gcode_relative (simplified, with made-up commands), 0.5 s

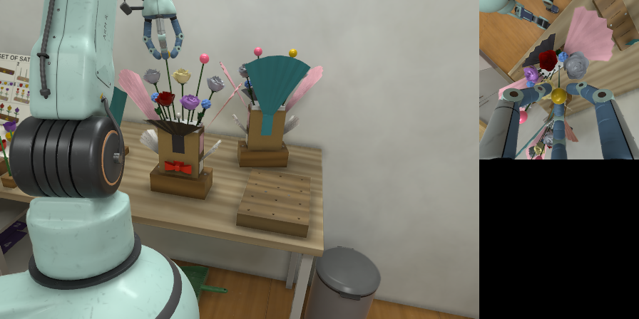R 456 -200 357, -19 -9 -98, 97 -17 -17, 28, tips 0 -22 146, 19 11 146, -19 11 146. Base. Camera -524 -73 570, 83 -31 -47, -31 -95 7

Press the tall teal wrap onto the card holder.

G91 G1 X2.1 Y0.7 Z9.5 A0.0 B0.0 C0.0 S34.1
M100 (thumb) 0.0 -2.3 0.2
M100 (index) 2.2 1.1 0.2
M100 (middle) -2.9 1.6 0.2
